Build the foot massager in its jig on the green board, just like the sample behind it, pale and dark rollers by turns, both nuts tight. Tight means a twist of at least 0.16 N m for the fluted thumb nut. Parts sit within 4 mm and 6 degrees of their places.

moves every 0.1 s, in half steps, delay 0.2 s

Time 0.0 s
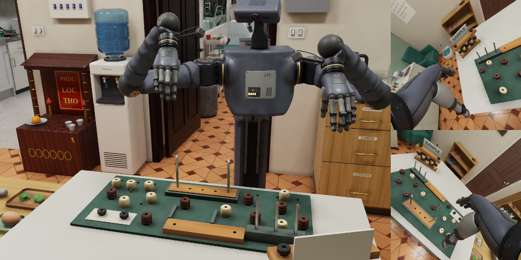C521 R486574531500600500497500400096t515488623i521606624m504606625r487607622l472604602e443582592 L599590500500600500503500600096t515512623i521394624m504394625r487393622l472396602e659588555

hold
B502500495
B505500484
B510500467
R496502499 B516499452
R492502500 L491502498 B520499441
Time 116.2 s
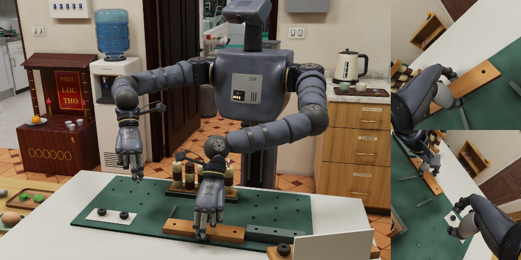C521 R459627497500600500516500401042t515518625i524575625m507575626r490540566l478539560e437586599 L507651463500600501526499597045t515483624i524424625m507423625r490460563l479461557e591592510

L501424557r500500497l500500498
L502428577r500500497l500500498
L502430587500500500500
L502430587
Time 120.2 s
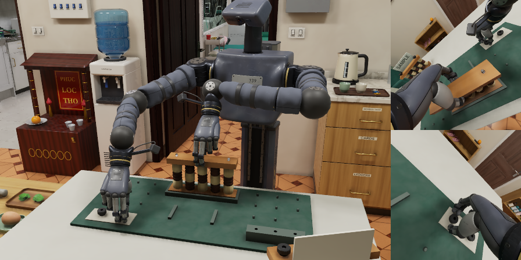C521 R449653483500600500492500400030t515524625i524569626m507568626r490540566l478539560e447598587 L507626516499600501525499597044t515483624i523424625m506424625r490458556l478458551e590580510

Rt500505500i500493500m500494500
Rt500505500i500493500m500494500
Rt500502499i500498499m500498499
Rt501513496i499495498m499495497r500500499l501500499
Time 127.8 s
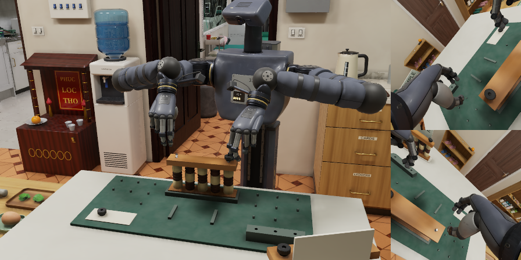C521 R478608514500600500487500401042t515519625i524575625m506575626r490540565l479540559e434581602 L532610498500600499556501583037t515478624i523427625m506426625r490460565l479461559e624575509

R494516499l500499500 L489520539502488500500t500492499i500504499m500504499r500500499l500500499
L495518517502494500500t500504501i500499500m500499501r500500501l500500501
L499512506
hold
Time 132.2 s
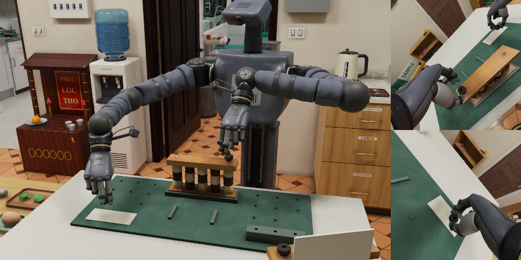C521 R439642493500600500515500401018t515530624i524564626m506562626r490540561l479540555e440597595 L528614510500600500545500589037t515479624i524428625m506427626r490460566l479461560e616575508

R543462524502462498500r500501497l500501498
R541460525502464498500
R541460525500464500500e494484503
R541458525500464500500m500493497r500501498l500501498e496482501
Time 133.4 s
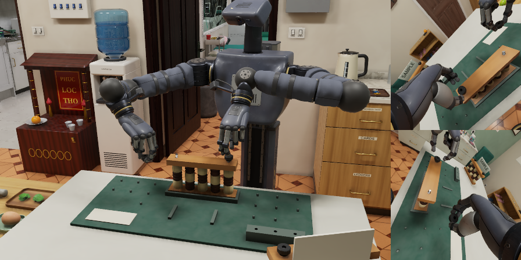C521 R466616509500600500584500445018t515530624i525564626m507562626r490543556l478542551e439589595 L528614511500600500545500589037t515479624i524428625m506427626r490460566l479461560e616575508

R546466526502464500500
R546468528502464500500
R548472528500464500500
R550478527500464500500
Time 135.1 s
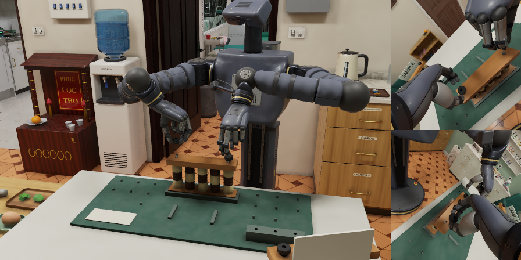C521 R487610521500600500600500501018t516530624i525564626m507562625r490543556l478542551e444588588 L528614510500600500545500589037t515479624i524428625m506427626r490460566l479461560e616574508

R501534496
R500528498
R500516500
R500510500
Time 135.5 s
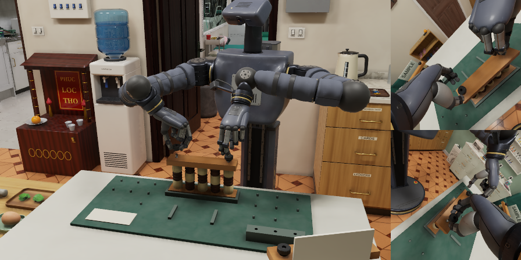C521 R487617520500600500600500501018t516530624i525564626m507562625r490543556l478542551e444592588 L528614510500600500545500589037t515479624i524428625m506427626r490460566l479461560e616574508

R500510500
R500510500
R500512500
hold
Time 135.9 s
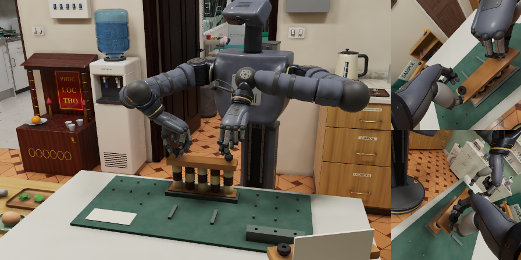C521 R487619520500600500600500501018t516530624i525564625m507562625r490543556l478542551e444593589 L528614511500600500545500589037t515479624i524428625m506427626r490460566l479461560e616574508

hold
hold
hold
hold
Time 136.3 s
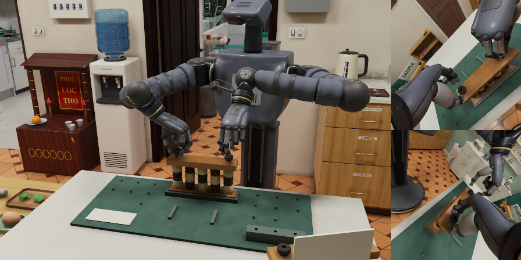C521 R488619520500600499600500501018t515530624i524563625m507562625r490543556l478542551e444593589 L528614511500600500545500589037t515479624i524428625m506427626r490460566l479461560e616574508

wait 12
Rt503514496i498492497m499493497
hold
hold
hold
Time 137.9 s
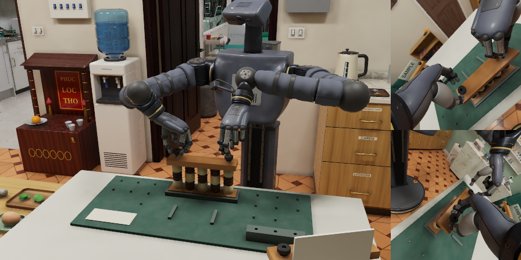C521 R488619520500600499600500501018t516529624i524563625m506561625r490543556l478542551e444593589 L528614511500600500545500589037t515479624i524428625m506427626r490460566l479461560e616574508

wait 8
R498498500
R498484500
R500464502t501514496i499492498m500494498e498478498
R501448504e499468494
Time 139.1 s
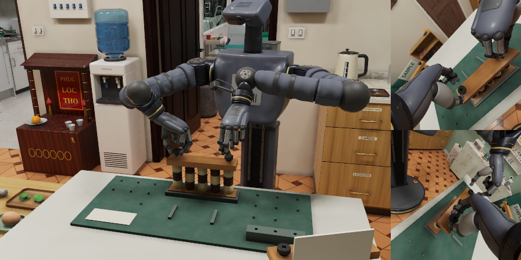C521 R487619520500600500600500501018t517529624i524563625m506561625r490543556l478542551e444592588 L528614511500600500545500589037t515479624i524428625m506427626r490460566l479461560e616575508

R501456504
R500476502
R500496500
R500504498
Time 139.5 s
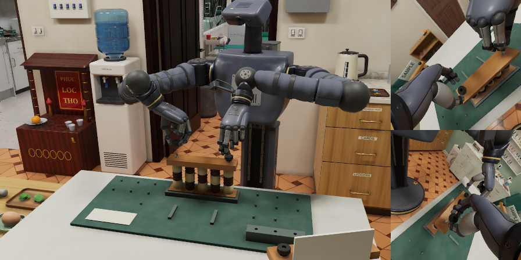C521 R487610521500600500600500501018t516529624i524564625m506561625r490543556l478542551e444588588 L528614511500600500545500589037t515479624i524428625m506427626r490460566l479461560e616575508

R500504500
hold
Rt500514496
hold
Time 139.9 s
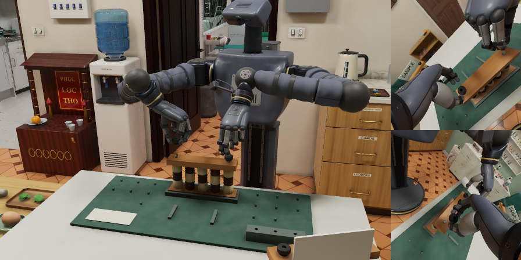C521 R487610521500600500600500501018t516529624i524564625m506561625r490543556l478542551e444588588 L528614510500600500545500589037t515479624i524428625m506427626r490460566l479461560e616575508

R500502500
R500512500
R500524500
R500530500
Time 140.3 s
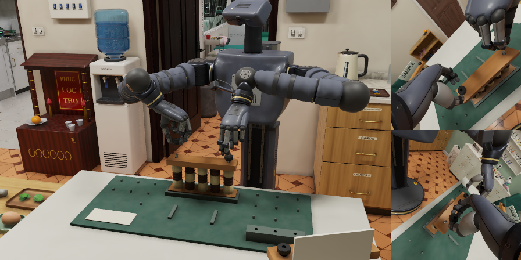C521 R487611521500600500600500501018t516529624i524563625m506561625r490543556l478542551e444589588 L528614510500600500545500589037t515479624i524428625m506427626r490460566l479461560e616575508

R500530500
R500524500
R500514500
R500510500
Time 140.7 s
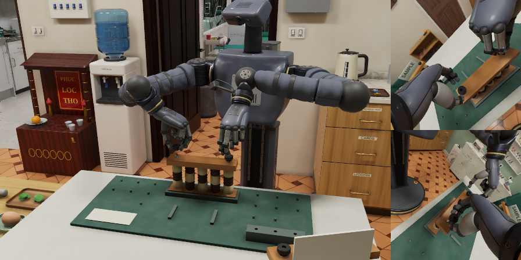C521 R487617521500600500600500501018t516529624i524563625m506561625r490543556l478542551e444592589 L528614510500600500545500589037t515479624i524428625m506427626r490460566l479461560e616575508

R500510500
R500510500
R500508500
hold
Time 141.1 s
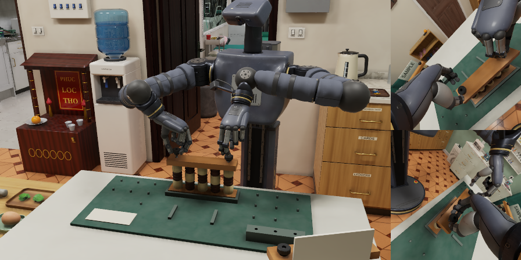C521 R487619521500600500600500501018t516529624i524563625m506561625r490543556l478542551e444593589 L528614510500600500545500589037t515479624i524428625m506427626r490460566l479461560e616575508

hold
hold
R500502500 L500510500t500498499m500502499
R500504500 L500522500t500493499i500502500m500504499r500500499l500500499
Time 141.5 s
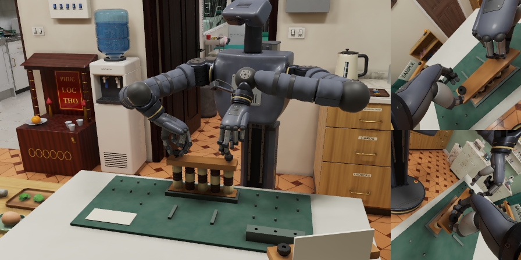C521 R487620521500600500600500501018t516529624i524563625m506561625r490543556l478542551e444593589 L528614510500600500545500589037t515479624i524428625m506427626r490460566l479461560e616575508

L500526500t500498500i500499500m500501500r499500500l501500500
L500524500t500495500i500502500m500502500r500500499l500500499
L502518500t500500501i500503500m500502500r500500501l500500501
R500500500500506500500 L502512500500506500500t500497500i500504500m500505500
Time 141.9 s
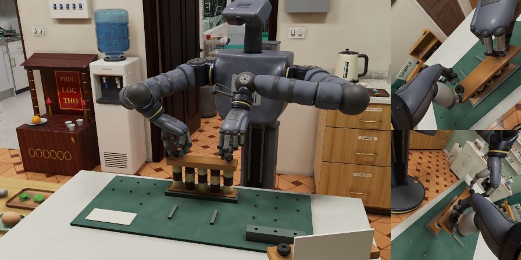C521 R487621521500600500600500501018t516529624i524563625m506561625r490543556l478542551e444594589 L528619511500600500545500589032t515475624i524428625m506430625r490460566l479461559e616577508

R500500500500544500500 L500506500500544500500t500497500i500504500
R500502500500586502500e457502565 L500502500500584500500t500496500i500504500m500504500
R500502502500598500500 L502500500500598500500t500501500i500504500
R500500502500594500500e477498539 L502498500500596502500t500498500i499500500m500501500e553502510
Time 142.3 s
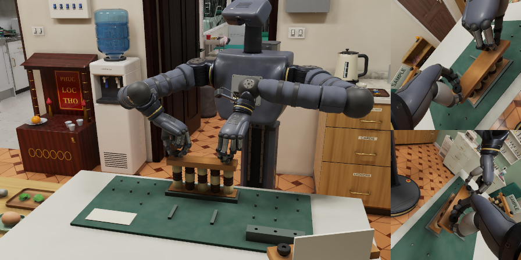C521 R487621520499600500595501469018t515529624i524563625m506561625r490543556l478542551e439594596 L528621511501600500571499571024t516472624i524433625m506434625r490460566l478461560e624580509

R500502500500592498500e474486548 L500498498500592502500t500493498i499501499m500503499r500500498l501500498
R500502500498590498500 L500498498500590502500t501487497i499504499m500505498r500500497l501500497
R500500502498588500500e491494518 L500498500500588502500m500506498
R500502502500590500500 L498498498500590502500t499487496i500505499m500507497r500500497l501500497
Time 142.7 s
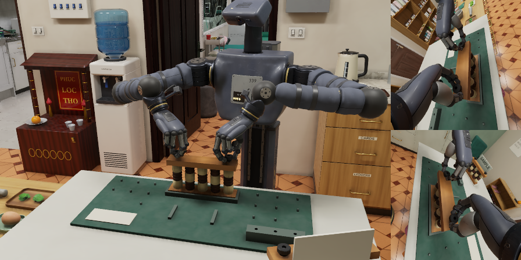C521 R487621521500600500554500416018t514529624i524562625m506561625r490543556l478542551e433591606 L528621511501600500600499509020t517471624i523435625m506436625r490460565l479461558e631581510

R500502500500594498500 L498500498500594502500i500505499r500500497e453516491
R500502500500600500500 L498498500500600500500i500505499m500507498l501500498
R502502500502606500500 L498498500500606500500r500500497l500500498
R502502500502610500500 L498498500502610500500l500500498e401502492
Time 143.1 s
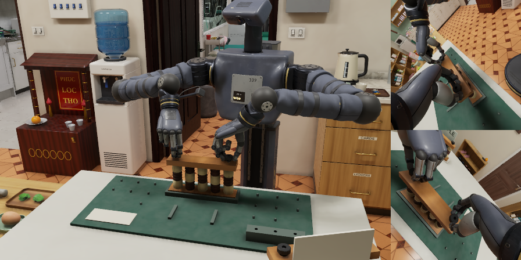C521 R487621521500600500487500401018t514529624i524562625m506561625r490543556l478542551e435591602 L528621510500600499582499443019t517470624i523436625m506436625r490460561l479461555e622585508

R502502500502606500500t503512497i499495499m500495498e546464422 L498500500502606500500t499489497m500506498
R502500500500538502500t502505499i500498499m500498499e513454473 L498498500500538500500t499495499i500501500m500502499r500499500l501500500
R502500500500450502500t501500500i500501500m500501500 L498498502498450498500t500501500i500499500m500499500r500500502l500500501
R504500501502402502500t500498500i500502500m500501500 L501500504498402498500t500501500i500497500m500497500
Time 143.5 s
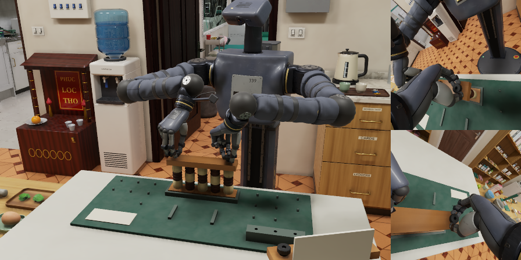C521 R487621521500600499433499426019t513529624i524563625m506562625r490543556l478542551e442585591 L528621510499600501535501406020t517471624i524437625m507437625r490460559l479461554e607585507

R503500504502392502500t500497500i500503500m500503500 L500500502500392500500t500502500i500496500m500497500r500500501l500500501
R500502500502396500500t500496500i500504500m500504500e469504561 L502500498500396500500t501502500i500496500m500496500
R500500498500400498500t501496500i500505500m500507500r500498504l500499503e478492545 L502500500500400500500t501502500i500498500m500497500e567472510
R500498500500406498500t501498500m500506500 L500498502500404502500
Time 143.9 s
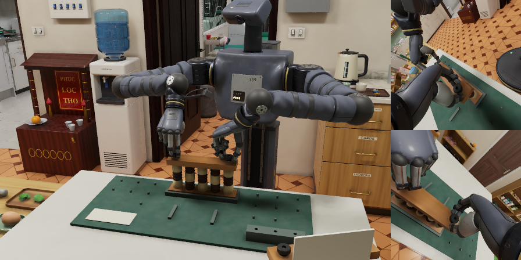C521 R487621521499600501501501400025t513525624i524566625m506565626r490543556l478542551e434586604 L528621510501600499589499455026t516474624i524433625m507433625r490460561l479461555e625584509

R498496502500410498500m500503500r500498507l501498506 L500496502500410502500t499501500i500499500m500499500r500500502l500500502
R498498500500412498500t501500500l500499504 L500500500500412500500t499501500m500499500e511486502
R498500498500408498500l500500503 L500502500500410500500t498501500r500499503l500500503e487522494
R500500498500406500500t501502500i499499500m500498500r500500504l500499503 L498502500500406500500t499499500m500502500r500500504l500500503
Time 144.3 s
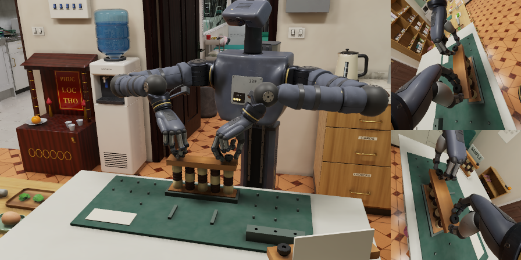C521 R487621521499600500564501424032t514523624i524570625m506570626r490541562l478540556e433587606 L528621511501600500598499522029t516475624i524431625m507431625r491460563l479461556e631578510

R500502498500400500500t500505500i499496500m500495500l501499503 L500500498500400500500t499495500i500504500m500505500
R500500500500398500500m500495500 L500498498500396500500
R500500500500456500500t500504500i500496500m500495500e526502456 L500500500500454500500m500504500e458528494
R500500500500542500500t500501500i501500500m500499499e480494532 L500500500498542498500t500499499i500499500m500501499
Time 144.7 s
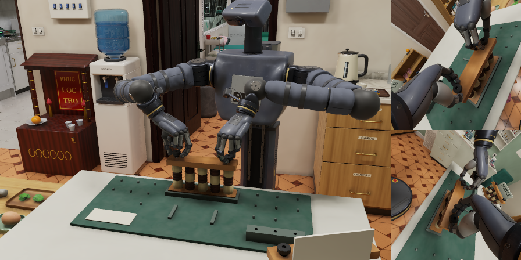C521 R487621521500600500599500486025t515527624i523567625m506566626r490541566l479539560e440590593 L528621510499600501558500581023t515472624i524434625m507435625r491460566l478461559e621580508

R500500502500590502500t500506498i500498499m500498498r500500498l500501498 L502502502500590498500t501493498i500501500m499502499r499499498l501500499
R503498504500598500500t501511497i499496499m500496498r500500497l501500497 L502500502500598500500t501488497i499503499m499504498r500500497l501500497e559500511
R502498502498596500500t502513497i499495499m500495499l501500497 L500498500500596500500t501487497i499505499m500506498r500500497
R502500500498594500500t503513497i499495499m500495499r500500497l501500497 L500498498500594500500i499504499m500507498r500500497
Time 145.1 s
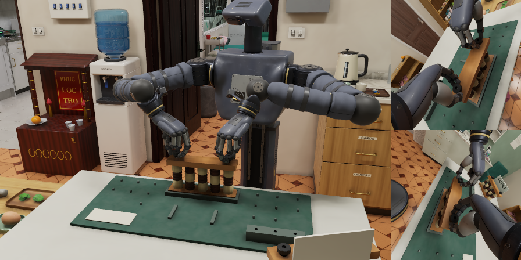C521 R487621521499600501581501442020t513529624i523564625m506563624r490541565l479539558e435588603 L528621511501600500589500545020t516470624i524435625m506435625r490460565l479461558e629585510

R502500500498594500500t503513497r500500497 L500498498500594502500t499488497i500504499m500507498r500500497l500500498
R504498499498594500500i500495499m500495499l500500498 L500498498502594502500r500500497l500500498
R504500499500594500500r499500497l500500498 L498498498502596502500t498488497r500500497l501499498
R504500499500600500500m500495498l500500498 L498500498502602500500r500500497l501499498
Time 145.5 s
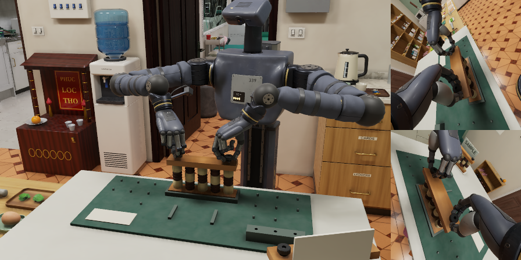C521 R487621521500600501525501403019t513530624i523564625m506562624r491540561l479539555e432585607 L528621511501600499598499478019t517470624i524436625m506436625r490460561l479461555e628587510

R504500497498606500500t504511497i499496499m500496498r500500497l500501498 L498500500502608500500e415504490
R504500497498610500500t504509498i499497499r500501497l500501498 L498500500502610500500t497490497r500499498l500500498
R504500497500608502500t503508498m500497499 L498498500502608500500t497491497i499502499m500505498e402484498
R504500497500546502500t501504500i500499500m500498500r499500500l501500500e525486461 L498498500502546500500t499496499i500501500m500502499
